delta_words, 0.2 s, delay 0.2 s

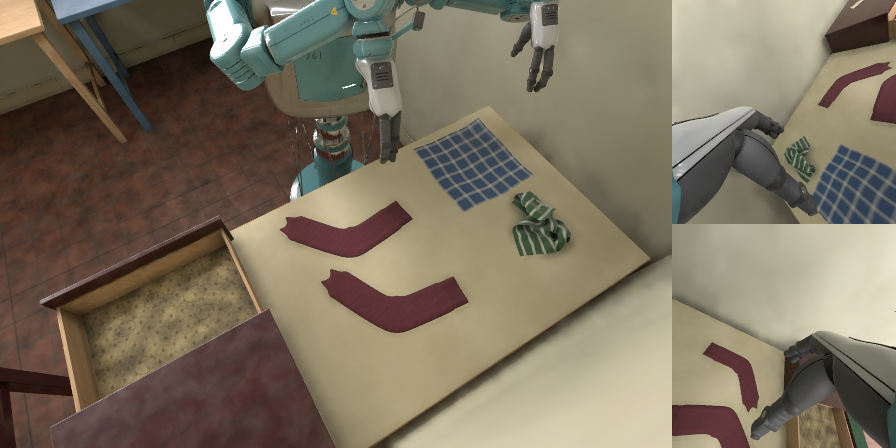R 70 539 477, 0 100 0, 13 0 -99, 96, tips 15 -12 123, 21 106 124, 4 106 125. L 416 606 717, 0 100 0, -13 0 99, 96, tips 15 12 123, 21 -106 124, 4 -106 125. Base. Camera 1005, -3 89 46, 100 3 0

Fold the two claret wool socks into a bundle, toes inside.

R right 0 L right 0 B552496525
